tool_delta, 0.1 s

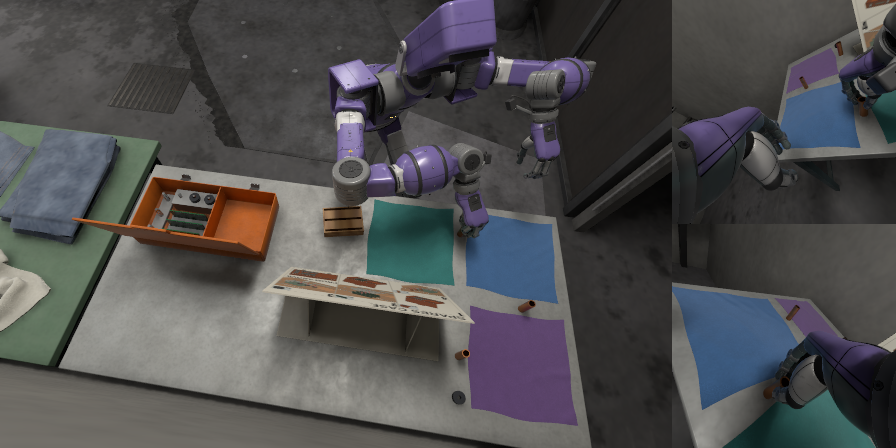R 382 901 462, 0 100 0, 39 0 -92, 12, tips 16 32 124, 23 58 125, 6 60 126, -10 41 58. L 538 802 599, 0 100 0, -32 0 95, 33, tips 15 -23 124, 24 -70 125, 6 -71 125, -10 -40 66. Base. Camera 955, 1 89 46, 100 -1 0

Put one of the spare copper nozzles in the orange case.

R500500494500500500488t500512497i499496499m499493496r500501498 Lt500500500r500500500 B500500500
